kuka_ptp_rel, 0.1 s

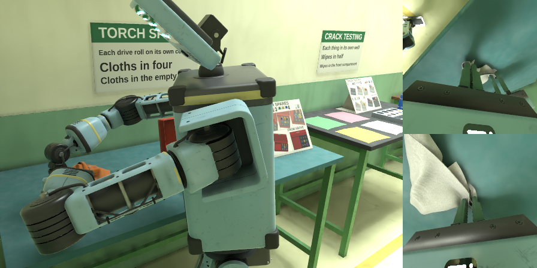R joints 85 21 -104 66 -81 64 -73, 517 -113 17, -8 19 -98, 90 43 1, 12. L joints 79 25 -98 104 -121 56 158, 415 2 47, 21 -36 -91, 92 -24 30, 2. Torso joints 517. Base. Camera 36 883 665, 0 -95 -32, -100 -1 4

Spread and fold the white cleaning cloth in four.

R: PTP_REL {A1 0.02, A2 0.02, A3 -0.02, A4 0.08, A5 -0.05, A6 -0.03, A7 0.07}
R: GRIP(8.1)
L: GRIP(0.0)
